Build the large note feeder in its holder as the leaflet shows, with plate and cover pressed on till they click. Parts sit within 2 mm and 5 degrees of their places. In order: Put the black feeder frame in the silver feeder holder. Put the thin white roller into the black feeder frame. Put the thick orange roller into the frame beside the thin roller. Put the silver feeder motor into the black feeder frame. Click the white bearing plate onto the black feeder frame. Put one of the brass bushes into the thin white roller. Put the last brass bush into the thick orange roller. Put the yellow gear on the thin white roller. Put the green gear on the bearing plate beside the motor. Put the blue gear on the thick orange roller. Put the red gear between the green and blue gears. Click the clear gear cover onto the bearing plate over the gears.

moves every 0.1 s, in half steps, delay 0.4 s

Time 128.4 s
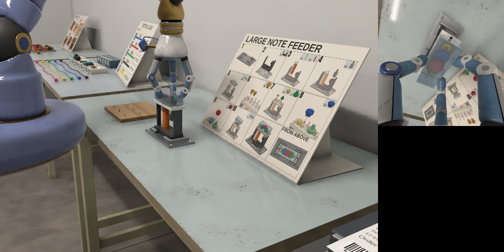C518 R486552484499600499588501548046t500466646i525515646m475515646e418455511

R500512500i492477490m508477490
R500516500i492476490m508476490
R500520500t500536483i493476490m507476490e506510509
R500524500t500535484i483481485m517481485
R500528500
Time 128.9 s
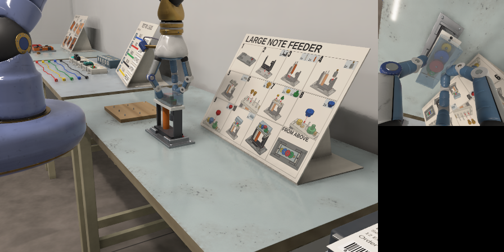C518 R486553484499600499588501548027t500467646i507514640m492514640e419455511

hold
hold
R502518501
R502510501
R502504501
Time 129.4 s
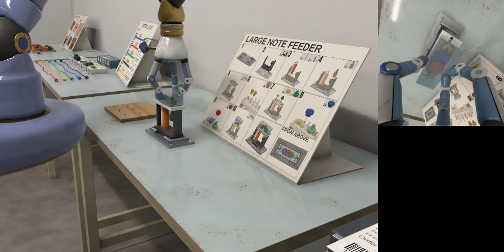C518 R486554484499600499588502548028t500468645i507515640m494515640e420456512

R502498501
R502498501
hold
hold
Rt500518494i491490493m509490493
